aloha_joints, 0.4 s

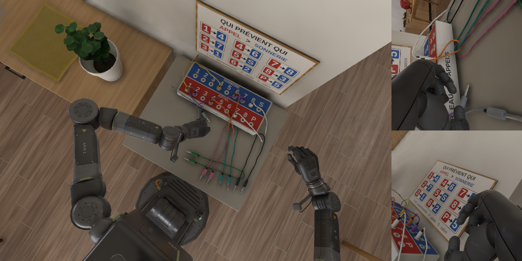R joints 99 46 -123 69 38 52 56, 612 -172 197, 33 72 -60, 25 55 80, 10, tips 17 29 106, 18 65 108, 6 43 74, -10 41 66, -21 39 60. L joints 76 55 -92 122 30 -55 20, 485 175 64, 43 31 -85, -58 81 0, 11, tips 17 -29 106, 17 -65 108, 6 -44 74, -9 -40 66, -21 -39 59. Torso joints 271. Base. Camera 339 71 1050, 12 10 -99, 64 -77 0
[1.330, 0.955, -1.606, 2.127, 0.530, -0.959, 0.351, 0.11, 0.017, -0.029, 0.106, 0.017, -0.065, 0.108, 0.006, -0.044, 0.074, -0.009, -0.040, 0.066, -0.021, -0.039, 0.059, 1.721, 0.802, -2.152, 1.210, 0.655, 0.904, 0.975, 0.11, 0.017, 0.029, 0.106, 0.018, 0.065, 0.108, 0.006, 0.043, 0.074, -0.010, 0.041, 0.066, -0.021, 0.039, 0.060, 0.271, 0.000, 0.000, 0.000]

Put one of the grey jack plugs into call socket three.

[1.285, 0.744, -1.560, 1.906, 0.456, -1.135, 0.519, 0.11, 0.017, -0.028, 0.106, 0.017, -0.065, 0.108, 0.006, -0.044, 0.074, -0.010, -0.040, 0.066, -0.021, -0.040, 0.059, 1.723, 0.804, -2.152, 1.215, 0.655, 0.902, 0.973, 0.11, 0.017, 0.029, 0.106, 0.017, 0.065, 0.108, 0.006, 0.043, 0.074, -0.010, 0.041, 0.065, -0.022, 0.039, 0.059, 0.271, 0.000, 0.000, 0.000]
